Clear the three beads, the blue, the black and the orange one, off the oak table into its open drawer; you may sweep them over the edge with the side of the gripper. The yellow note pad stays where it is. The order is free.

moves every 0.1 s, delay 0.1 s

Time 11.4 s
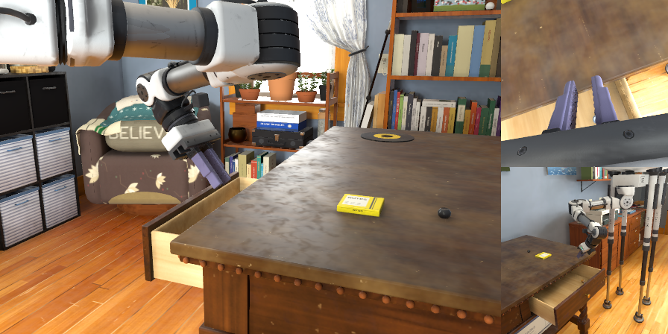C514 R488563457557575467449500414019e505498405

hold
hold
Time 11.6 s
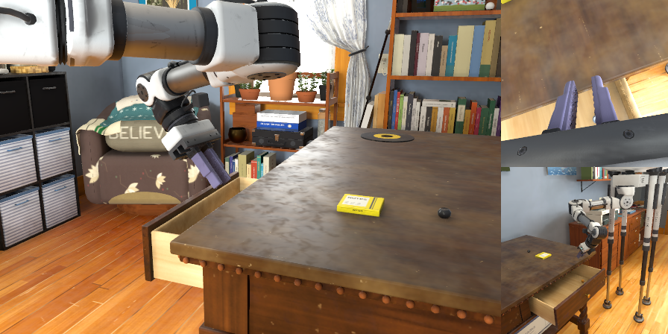C514 R488563457557575467449500414019e505497405

hold
R501500500
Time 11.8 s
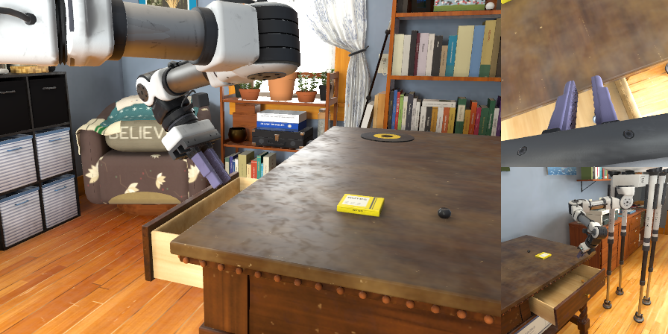C514 R488563457557575467449500414019e505497405

hold
hold
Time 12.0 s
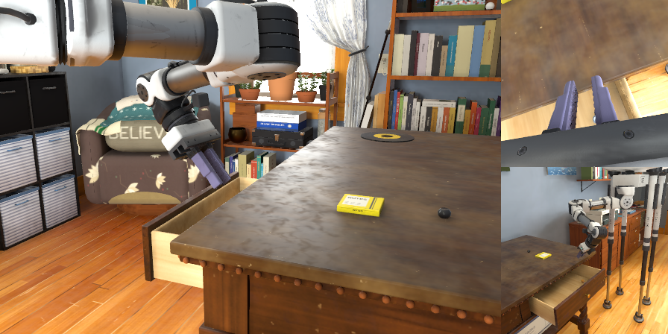C514 R488563457557575467449500414019e505497405

hold
R511495496500496501500
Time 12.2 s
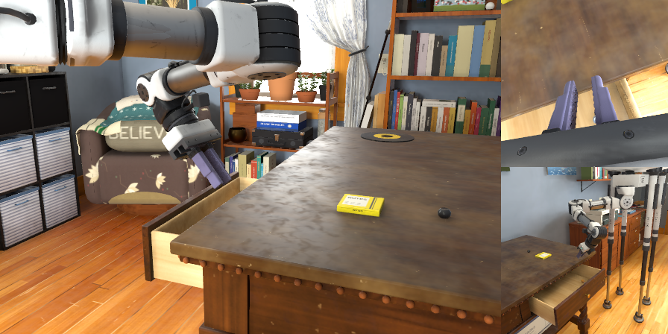C514 R488563457557575467449500414019e505497405

R524490492500492501500
R537485487501488501500
